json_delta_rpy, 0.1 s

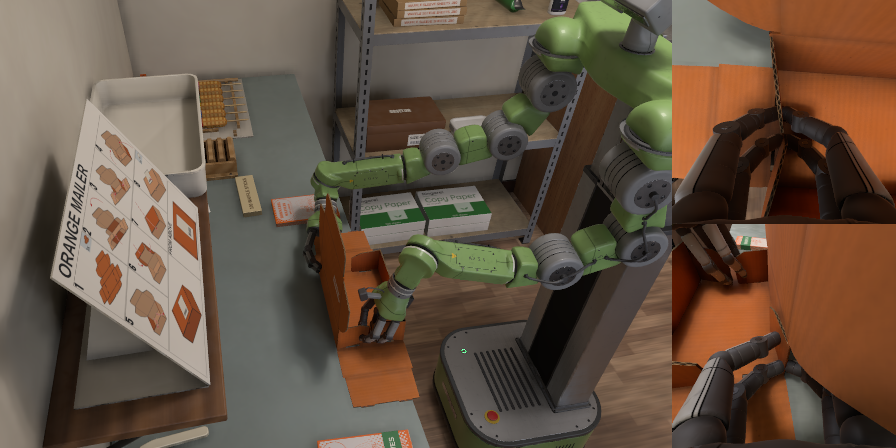R 662 -49 821, 20 84 -50, 98 -15 14, 2, tips 18 -10 143, 18 8 143, -18 7 143, -18 -7 142. L 588 166 806, 39 2 -92, 5 -100 0, 0, tips 19 3 145, 18 -10 145, -18 -7 146, -18 7 146. Base. Camera 855 990 1889, -16 -74 -66, -98 19 3

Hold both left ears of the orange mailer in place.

{"right": {"grip": 0.00}}
